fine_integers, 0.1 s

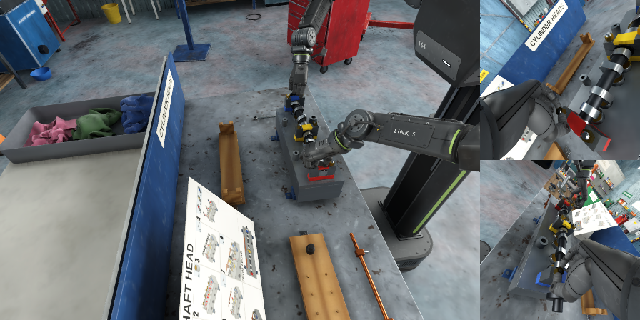R 447 -176 182, 0 0 -100, 33 94 0, 3, tips 15 28 89, 15 50 90, 5 36 61, -9 34 54, -18 33 49. L 499 181 182, -1 0 -100, -93 38 1, 3, tips 15 -27 89, 15 -50 90, 5 -36 61, -8 -34 55, -18 -33 49. Base. Camera 710 674 773, 0 -68 -73, -99 9 -9
44687,-17625,18161,5241,30964,18,268,1493,2773,8947,1541,4972,9025,545,3629,6081,-851,3419,5417,-1793,3314,4915,49939,18069,18182,17503,-26062,-97,289,1464,-2746,8905,1531,-4961,9035,521,-3629,6090,-818,-3396,5451,-1808,-3312,4914,0,0,0

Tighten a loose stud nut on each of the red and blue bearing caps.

44681,-17547,18169,9821,29805,37,0,1783,5021,7459,2037,2926,7485,544,3629,5803,-852,3418,5311,-1732,3313,4813,50028,18084,18182,11272,-29294,-30,0,1755,-5004,7514,2028,-2875,7446,520,-3632,5815,-818,-3395,5209,-1707,-3312,4711,13,6,0
